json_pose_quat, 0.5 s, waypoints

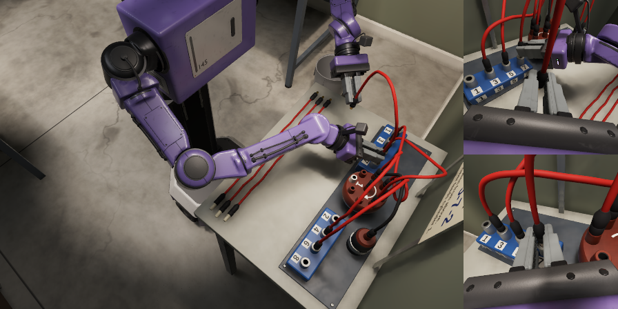R 620 122 102, 76 50 -41, 55 -84 0, 14. L 478 187 174, 67 -61 -43, -67 -74 0, 14. Base. Camera 645 -455 867, -37 34 -86, 73 69 -4
{"right": {"position": [0.620, 0.122, 0.102], "rotation": [0.154, -0.805, -0.241, -0.520], "gripper": 0.014}, "left": {"position": [0.478, 0.187, 0.174], "rotation": [0.193, 0.788, -0.301, 0.500], "gripper": 0.014}, "base": [0.000, 0.000, 0.000]}

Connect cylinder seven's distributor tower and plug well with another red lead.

{"right": {"position": [0.624, 0.121, 0.065], "rotation": [0.146, -0.824, -0.239, -0.493], "gripper": 0.000}, "left": {"gripper": 0.000}}
